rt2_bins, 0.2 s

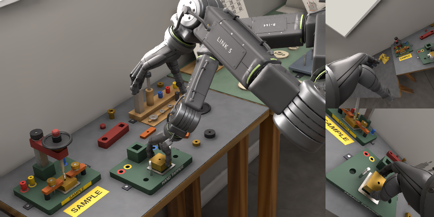R 557 -1 48, 0 0 -100, 91 -40 0, 44, tips 13 12 105, 19 69 105, 5 69 105, -9 36 47, -19 35 43. L 441 311 472, 0 0 -100, -100 0 0, 81, tips 13 10 103, 18 -89 104, 3 -90 105, -11 -90 102, -24 -88 86. Base. Camera 135 1287 1010, 26 -83 -50, -96 -26 -7

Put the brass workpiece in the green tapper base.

0 127 128 127 129 127 127 164 128 128 128 128 128 128 128 128 128 128 128 128 128 128 128 128 128 128 128 128 128 0 128 128 128 128 128 128 128 128 128 128 128 128 128 128 128 128 128 128
